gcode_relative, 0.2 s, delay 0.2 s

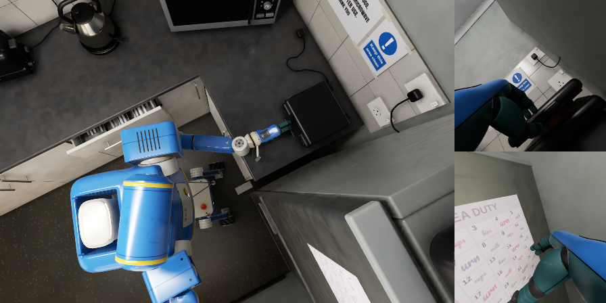R 433 -335 640, 78 41 -48, 49 -87 6, 96, tips 15 -12 123, 21 106 124, 4 106 125. L 600 242 81, 83 24 -51, -49 -14 -86, 19, tips 16 -29 124, 22 -62 125, 4 -64 125. Base. Camera 293 26 1306, 2 13 -99, 98 -19 0

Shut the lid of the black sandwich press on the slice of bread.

T1 G91 G1 X-0.1 Y-0.3 Z-0.1
T2 G91 G1 X-23.1 Y9.5 Z11.5 A-1.1 B3.0 C1.6 S45.1
